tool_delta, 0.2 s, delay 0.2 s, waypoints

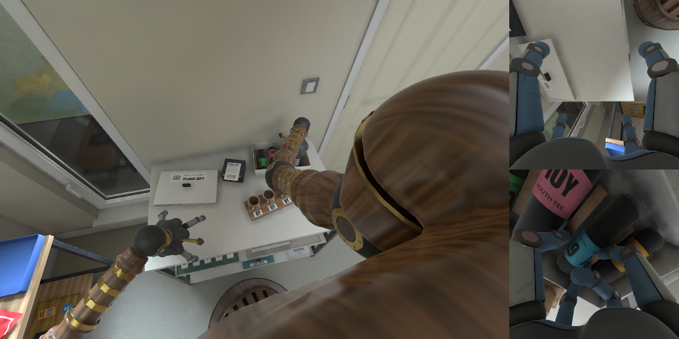R 228 1012 750, 0 100 0, 100 0 9, 24, tips 0 -70 179, 23 0 178, 0 -27 119, -23 0 179. L -297 848 256, -6 94 33, 61 30 -73, 195, tips 0 110 179, 110 0 179, 0 -110 179, -110 0 179. Base. Camera 1050, 0 83 56, 100 0 0

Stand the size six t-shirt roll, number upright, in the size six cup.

R500500500500500500501t500501499i500500500m500501495r499499499 L500500500500500500500 B500500500
